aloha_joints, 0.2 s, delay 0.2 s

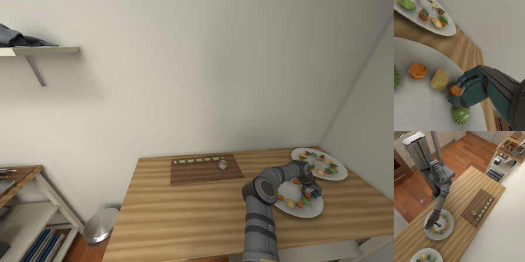R joints 12 77 -69 62 40 50 49, 427 -465 23, 0 0 -100, -27 -96 0, 23, tips 12 21 104, 18 57 105, 3 57 105. Torso joints 534. Base. Camera 29 150 689, 85 -8 -52, -9 -100 0
[0.211, 1.345, -1.198, 1.076, 0.702, 0.878, 0.856, 0.29, 0.012, 0.021, 0.104, 0.018, 0.057, 0.105, 0.003, 0.057, 0.105, 0.534, 0.000, 0.000, 0.000]

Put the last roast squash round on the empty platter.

[0.208, 1.309, -1.212, 1.075, 0.688, 0.908, 0.843, 0.40, 0.012, 0.016, 0.104, 0.018, 0.063, 0.105, 0.003, 0.062, 0.105, 0.534, 0.000, 0.000, 0.000]
